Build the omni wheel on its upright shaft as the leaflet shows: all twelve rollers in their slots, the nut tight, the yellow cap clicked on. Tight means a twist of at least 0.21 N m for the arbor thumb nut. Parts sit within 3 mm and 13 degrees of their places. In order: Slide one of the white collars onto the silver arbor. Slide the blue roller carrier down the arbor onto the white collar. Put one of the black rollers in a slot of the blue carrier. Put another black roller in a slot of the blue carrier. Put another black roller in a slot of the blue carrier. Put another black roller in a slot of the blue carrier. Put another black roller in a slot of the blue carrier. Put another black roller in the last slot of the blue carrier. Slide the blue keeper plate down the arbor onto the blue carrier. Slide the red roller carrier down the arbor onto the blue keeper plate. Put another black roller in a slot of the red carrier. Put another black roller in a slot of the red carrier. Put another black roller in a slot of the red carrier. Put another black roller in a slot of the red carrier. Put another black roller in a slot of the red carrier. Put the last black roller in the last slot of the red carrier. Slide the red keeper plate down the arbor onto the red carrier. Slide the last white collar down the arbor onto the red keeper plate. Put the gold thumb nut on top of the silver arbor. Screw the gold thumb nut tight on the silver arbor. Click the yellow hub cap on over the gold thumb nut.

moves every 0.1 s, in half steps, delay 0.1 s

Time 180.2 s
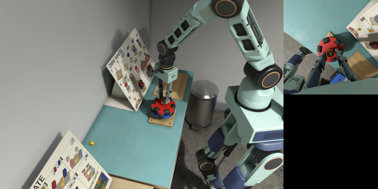C540 R533716501500600500429500570036e573580459

R500500500500392500500
R502500499499394498500
R502500499499392498500
R498498501498392501500
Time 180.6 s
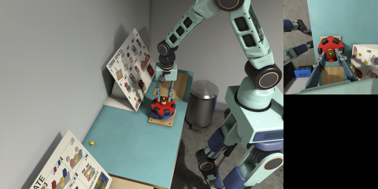C540 R534716501500600500400500494036e576578466

R500500500498392501500
R502500499500392500500
R500500500500392500500
R500500500500392500500
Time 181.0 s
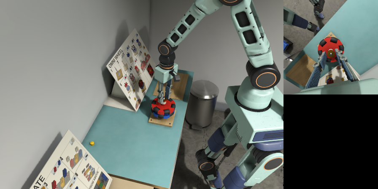C540 R534716501500600500437500423036e579576473

R500500500500390500500
R500500500500392500500
R500500500500396500500
R500500500500408500500
